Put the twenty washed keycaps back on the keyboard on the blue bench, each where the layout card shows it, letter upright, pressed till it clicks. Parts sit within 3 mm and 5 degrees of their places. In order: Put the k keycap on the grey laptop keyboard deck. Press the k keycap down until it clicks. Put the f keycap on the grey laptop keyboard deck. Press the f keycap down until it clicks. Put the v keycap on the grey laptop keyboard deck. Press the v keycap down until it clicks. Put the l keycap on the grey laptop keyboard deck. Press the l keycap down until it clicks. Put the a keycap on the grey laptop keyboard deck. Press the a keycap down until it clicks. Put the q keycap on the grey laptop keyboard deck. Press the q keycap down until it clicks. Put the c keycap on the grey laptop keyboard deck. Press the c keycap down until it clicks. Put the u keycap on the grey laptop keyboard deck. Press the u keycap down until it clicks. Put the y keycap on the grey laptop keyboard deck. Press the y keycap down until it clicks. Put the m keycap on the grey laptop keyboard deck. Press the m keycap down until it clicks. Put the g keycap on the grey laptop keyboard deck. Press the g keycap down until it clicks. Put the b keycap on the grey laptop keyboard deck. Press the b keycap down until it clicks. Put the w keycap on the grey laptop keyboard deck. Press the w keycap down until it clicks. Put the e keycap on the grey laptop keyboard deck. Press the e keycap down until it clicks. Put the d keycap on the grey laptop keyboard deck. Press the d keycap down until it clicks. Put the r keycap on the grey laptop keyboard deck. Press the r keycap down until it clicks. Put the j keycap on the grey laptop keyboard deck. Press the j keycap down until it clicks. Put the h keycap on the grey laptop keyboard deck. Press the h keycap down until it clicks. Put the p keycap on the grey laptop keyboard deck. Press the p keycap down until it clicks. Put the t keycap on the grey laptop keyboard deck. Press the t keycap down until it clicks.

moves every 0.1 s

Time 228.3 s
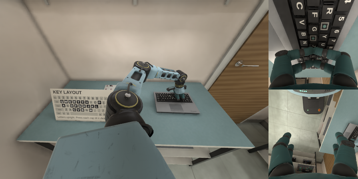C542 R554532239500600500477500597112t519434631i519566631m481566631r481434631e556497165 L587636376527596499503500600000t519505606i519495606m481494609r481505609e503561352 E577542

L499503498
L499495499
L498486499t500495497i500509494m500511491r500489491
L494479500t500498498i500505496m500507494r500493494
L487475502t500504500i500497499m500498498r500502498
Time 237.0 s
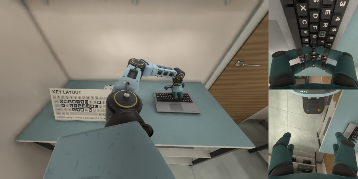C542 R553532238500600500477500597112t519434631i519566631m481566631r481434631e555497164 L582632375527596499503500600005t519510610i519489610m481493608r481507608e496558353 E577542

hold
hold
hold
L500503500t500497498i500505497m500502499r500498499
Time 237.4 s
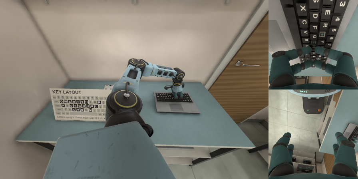C542 R553532238500600500477500597112t519434631i519566631m481566631r481434631e555497164 L582632375527596499503500600005t519510610i519489610m481493608r481508608e496558353 E577542

L500506500t500496497i500506496m500503498r500496498
L500507500m500504498
L500505499t500497498i500505497m500502499r500498499
Lt500499500i500502499m500501500r500500499
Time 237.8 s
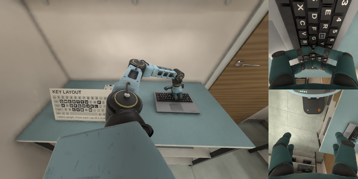C542 R553532238500600500477500597112t519434631i519566631m481566631r481434631e555497164 L582634375527596499503500600005t519510610i519489610m481494607r481506608e497558353 E577542

L499500498t500501500i500499500m500498500r500502500
Lt500504500i500496500m500496500r500504500
Lt500505500i500495500m500495500r500504500
Lt500503500i500498500m500495501r500505501
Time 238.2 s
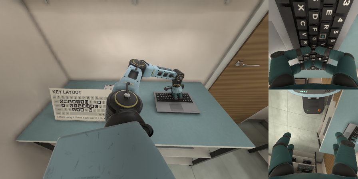C542 R553532238500600500477500597112t519434631i519566631m481566631r481434631e555497164 L582634375527596499503500600011t519513609i519486610m481491608r481509608e497558353 E577542

Lt500502500
Lm500498500
Lr500501500
L499497499
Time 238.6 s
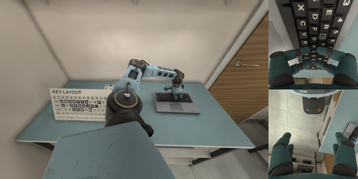C542 R553532238500600500477500597112t519434631i519566631m481566631r481434631e555497164 L582634375527596499503500600012t519514609i519486610m481487608r481513608e497558353 E577542

L500494499t500495500i500505500m500504501r500496501
L501494499t500495500
Lt500495500i500505500m500504501r500496501
L501498498t500495500i500506499m500505500r500495500
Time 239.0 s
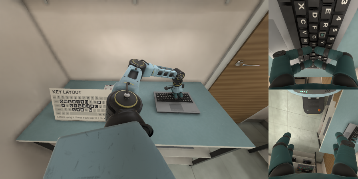C542 R553532238500600500477500597112t519434631i519566631m481566631r481434631e555497164 L582633375527596499503500600003t519509609i519491610m481491609r481509609e497558353 E577542

Lt500495500i500505500m500505500r500495500
L500500499t500499499i500501499m500501499r500499499
L499501499t500497498i500505497m500505497r500495497
L499503499t500498499i500503498m500503498r500496498
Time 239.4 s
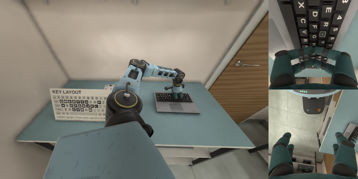C542 R553532238500600500477500597112t519434631i519566631m481566631r481434631e555497164 L583633375527596499503500600000t519506609i519494609m481494609r481506609e497558353 E577542

L499504499t500497498i500505497m500505497r500495497
L499506499t500498500i500503499m500503499r500497499
L499507499t500499499r500497498
L499507499t500496498i500506496m500506496r500494495
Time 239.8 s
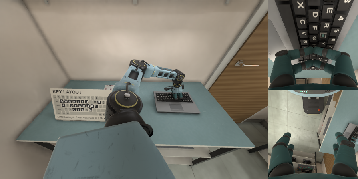C542 R553532238500600500477500597112t519434631i519566631m481566631r481434631e556497165 L583635375527596499503500600000t519506608i519494608m481494609r481506609e498559353 E577542

Lt500494496i500510493m500510492r500489492
Lt500493495i500511492m500511490r500488490
Lm500511491r500489491
hold
L499503499t500494497i500510494
L499495499
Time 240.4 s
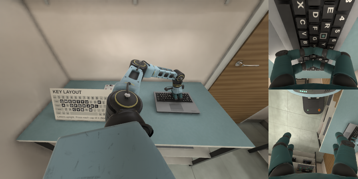C542 R554532239500600500477500597112t519434631i519566631m481566631r481434631e556497165 L583635376527596499503500600000t519505607i519495606m481495608r481505609e499559353 E577542

L498486500m500510492
L494479501500501499500t500497498i500505496m500506494r500494494
L486475502t500504500i500497499m500498499r500502498
L471479504500503500500t500508501i500492501m500492501r500508500
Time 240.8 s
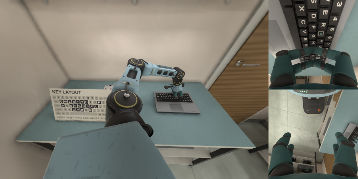C542 R553532238500600499477500597112t519434631i519566631m481566631r481434631e555497164 L581631375527596499504500600000t519506608i519495608m481494608r481505608e495557353 E577542

L456485508500504500500i500492501m500492501r500508501
L441492513500506500500t500505501
L430497516500507500500
L423499517499507500500
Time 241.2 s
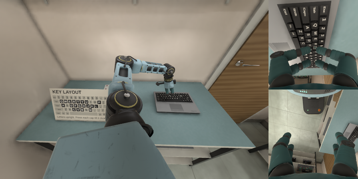C542 R553532238500600500477500597112t519434631i519566631m481566631r481434631e555497164 L563626380528596498510499599011t519514609i519487609m481487609r481513609e478553353 E577542

L421499517499508500500
L420499517499508501500e448488484
L421499517500508501500e453492482
L421500517500507501500
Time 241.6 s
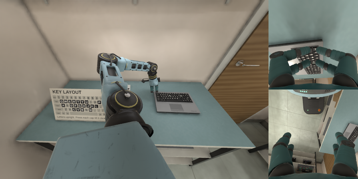C542 R554532238500600500477500597112t519434631i519566631m481566631r481434631e556497164 L535626386527596495519499598011t519514609i519486609m481486609r481514609e460549348 E577542

L420500517500507500500
L420500517499507500500
L421500517499508500500
L421499517500508501500e477502484
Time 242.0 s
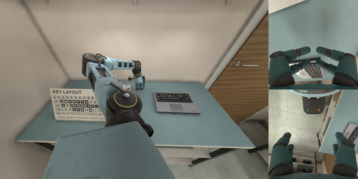C542 R554532238500600500477500597112t519434631i519566631m481566631r481434631e556497164 L508626392527596492528500596012t519514609i519486609m481486609r481514609e447547341 E577542

L421499517500508501500e480503484
L421500517500507501500e485506488
L423500517500507501500e490507491
L430499515500507501500
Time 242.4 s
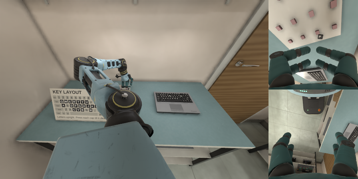C542 R554532238500600500477500597112t519434631i519566631m481566631r481434631e556497164 L480627398526596490537500593012t519514609i519486609m481486609r481514609e441549336 E577542

L439499513501506501500
L456499509501504501500
L472499506501503501500
L486499503
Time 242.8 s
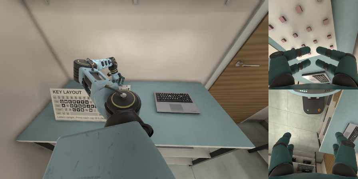C542 R554532238500600500477500597112t519434631i519566631m481566631r481434631e556497164 L463627402526596488542500591012t519514609i519486609m481486609r481514609e441551335 E577542

hold
hold
hold
hold
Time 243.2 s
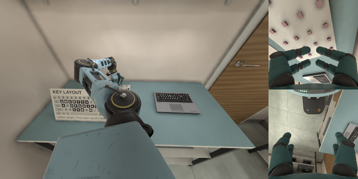C542 R554532238500600500477500597112t519434631i519566631m481566631r481434631e556497164 L461627402525596489543500590012t519514609i519486609m481486609r481514609e441551336 E577542

B504499500
B516496500
B530493500
B542490501
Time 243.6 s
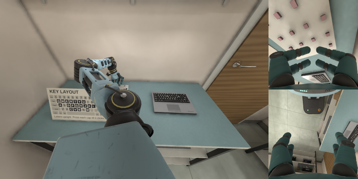C542 R554532238501600500477500597112t519434631i519566631m481566631r481434631e556497164 L463627402525596489543499590012t519514609i519486609m481486609r481514609e441551336 E577542

L506499499 B546489501
B542490501
B531492500
B515496500
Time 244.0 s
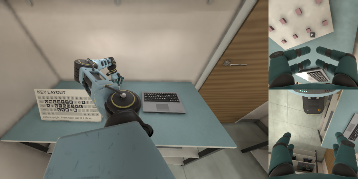C542 R553532238499600500477500597112t519434631i519566631m481566631r481434631e553497164 L460626402524596488543500590012t519514609i519486609m481486609r481514609e437550336 E577542

hold
hold
hold
L504499499500500500500
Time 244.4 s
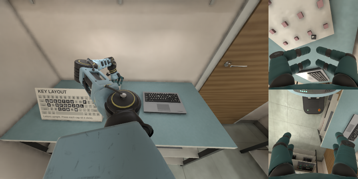C542 R554532238500600500477501597112t519434631i519566631m481566631r481434631e557497164 L462627402525596489543500590012t519514609i519486609m481486609r481514609e442551335 E577542

hold
hold
hold
hold
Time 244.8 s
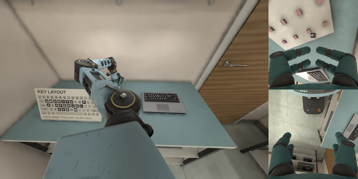C542 R554532238500600500477500597112t519434631i519566631m481566631r481434631e556497164 L461627402525596488543500590012t519514609i519486609m481486609r481514609e441551336 E577542

hold
hold
hold
L500500499
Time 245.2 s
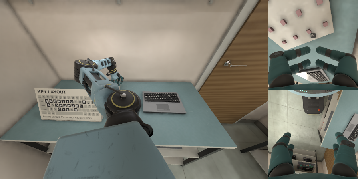C542 R554532238500600500477500597112t519434631i519566631m481566631r481434631e556497164 L461627402525596488543500590012t519514609i519486609m481486609r481514609e441551336 E577542

L500502499
L500505498
L500508498
L500511498
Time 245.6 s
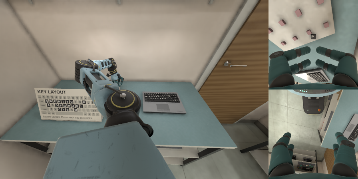C542 R554532238500600500477500597112t519434631i519566631m481566631r481434631e556497164 L462629402525596488543500590012t519514609i519486609m481486609r481514609e441551336 E577542

L500511499
L500510499
L500508499
L500505499
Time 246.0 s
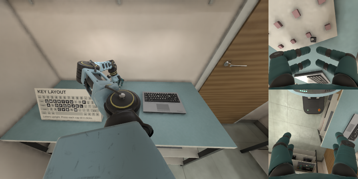C542 R554532238500600500477500597112t519434631i519566631m481566631r481434631e556497164 L462633402525596488543500590012t519514609i519486609m481486609r481514609e442553336 E577542

hold
hold
hold
L500508499500501500500
L499515498
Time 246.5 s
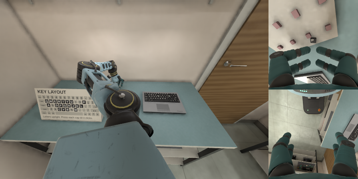C542 R554532238500600500477500597112t519434631i519566631m481566631r481434631e556497164 L462634402525596488543500590012t519514609i519486609m481486609r481514609e442554337 E577542

L500517498
L499513499500501500500
L500507499
L500503499t500495500i500505500m500505500r500495500
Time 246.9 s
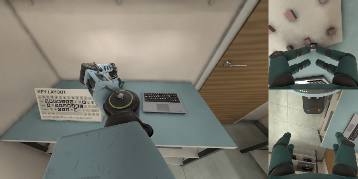C542 R554532238500600500477500597112t519434631i519566631m481566631r481434631e556497164 L462639402525596488544500590012t519514609i519486609m481486609r481514609e444556338 E577542

hold
Lt500495500m500505500r500495500
Lt500501500i500499500m500505500r500495500
Lm500505500r500495500
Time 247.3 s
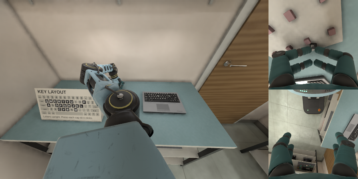C542 R554532238500600500477500597112t519434631i519566631m481566631r481434631e556497164 L462639402525596488544500590006t519511610i519489609m481491609r481508609e444556338 E577542

Lt500499499i500501499m500500499r500499499
Lt500497499i500504498m500502498r500498498
Lt500496498i500505498m500502497r500498497
Lt500496498i500506497m500503497r500497497
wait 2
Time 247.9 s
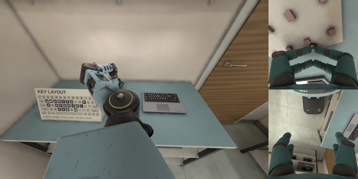C542 R554532238500600500477500597112t519434631i519566631m481566631r481434631e556497164 L462639402525596488544500590006t519510609i519489609m481493607r481506608e444556338 E577542

L499495499
L500490499
L505484497500501500500
L513480495500504500500
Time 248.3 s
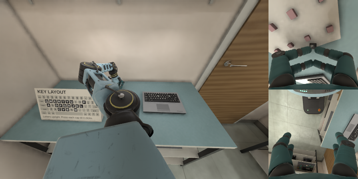C542 R554532238500600500477500597112t519434631i519566631m481566631r481434631e556497164 L463636402525596488545500589006t519510609i519489609m481493607r481506608e443555337 E577542

L528478490500509500500
L544477486500513500500e500488500
L560479482500518500500e505490504
L571483479500522500500e511493508
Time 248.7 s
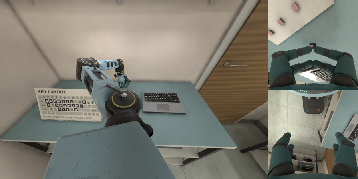C542 R554532238500600500477500597112t519434631i519566631m481566631r481434631e556497164 L479629397521596484559500581005t519510609i519489609m481493607r481506608e443550337 E577542

L577489477500524500500e520498516
L579495476499524499500e526502519
L578498476499524499500e532504521
L578499477499524499500m500502499r500498499e538506522
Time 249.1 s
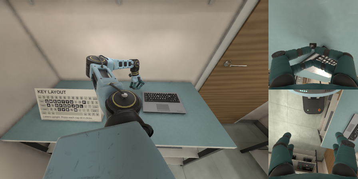C542 R554532238500600500477500597112t519434631i519566631m481566631r481434631e556497164 L506627389516596478580501560006t519510609i519489610m481493607r481506608e451550343 E577542

L578499477500524499500t500498499i500504497m500501500r500499500
L578499477500524499500m500500501r500501500
L577499477500524499500
L577499478500524499500m500500499r500500499
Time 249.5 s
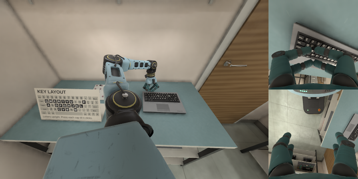C542 R554532238500600500477500597112t519434631i519566631m481566631r481434631e556497164 L534627382509596474594501534006t519510609i519489609m481493608r481507608e468552351 E577542

L577499478500524499500
L576500479501523499500m500501499r500498499
L569502480501521499500i500505497e568507500
L559506483501518499500t500497498m500502499r500498499
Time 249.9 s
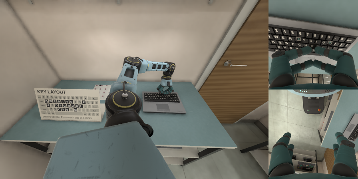C542 R554532238500600500477500597112t519434631i519566631m481566631r481434631e555497164 L559628375501596472600501506006t519510609i519489609m481493608r481507608e491555354 E577542

L542508488501513499500i500506496r500498499
L527510492501508499500m500503498r500497498
L512510496501504500500
L504508499
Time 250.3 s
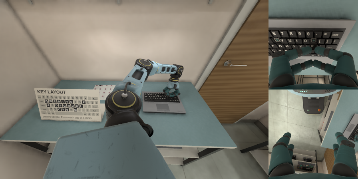C542 R553532238500600500477500597112t519434631i519566631m481566631r481434631e555497164 L569631373498596472600501496006t519510609i519489609m481493607r481506607e505557351 E577542

L500505500m500502499r500498499
Lt500498499i500504497m500501500r500499500
Lm500500501r500500501
hold
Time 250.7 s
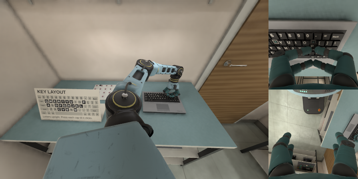C542 R553532238500600500477500597112t519434631i519566631m481566631r481434631e555497164 L569632373498596472600501496006t519510609i519489609m481493608r481507608e506558351 E577542

Li500504498m500500499
hold
hold
L499502499t500496497i500506496m500503498r500497497
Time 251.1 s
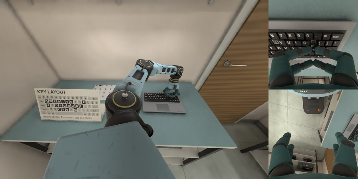C542 R553532238500600500477500597112t519434631i519566631m481566631r481434631e555497164 L569632373499596473600500496006t519511610i519489609m481492608r481507609e506558351 E577542

L499505499m500504498
L499506499500500499500i500507495r500496497
L500505499t500497498i500505497m500502499r500498499
Lt500499500i500502499m500500499r500499500
